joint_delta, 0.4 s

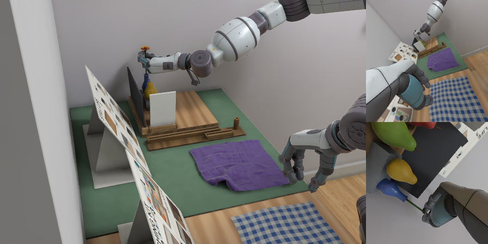R joints 91 41 -100 71 -31 -51 31, 997 -401 220, 66 -75 4, 75 66 -5, 0, tips 21 47 154, 30 66 155, 6 66 155. L joints 96 92 -92 129 91 -41 -18, 486 352 236, 0 0 -100, -64 77 0, 23, tips 22 -36 154, 30 -80 155, 6 -80 154. Torso joints 499. Base. Camera 706 1078 807, 8 -85 -51, -100 -10 1

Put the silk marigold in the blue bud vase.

R480478486457467496542500t500506498i500497499m500498499 L500500500500500500500501t500500500 B500500500
